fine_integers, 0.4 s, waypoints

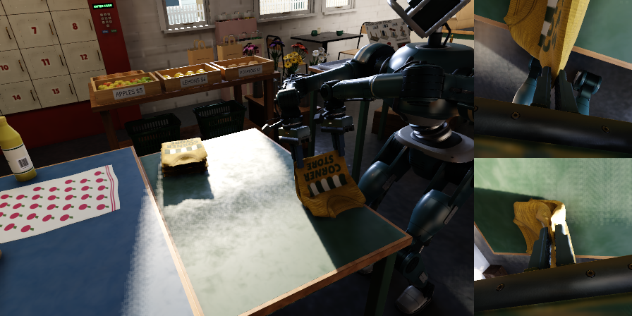R 529 -25 120, 0 30 -96, 0 -96 -30, 8. L 364 -22 116, 1 29 -96, 0 -96 -29, 8. Base. Camera 1048 688 618, -35 -81 -47, -90 43 -7
52860,-2496,12005,-28418,11,6,826,36356,-2207,11642,-28447,46,-130,780,0,0,0

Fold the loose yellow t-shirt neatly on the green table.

52845,-5324,9552,-28626,-25,-52,682,36326,-5106,9183,-28720,72,-171,725,-43,0,0
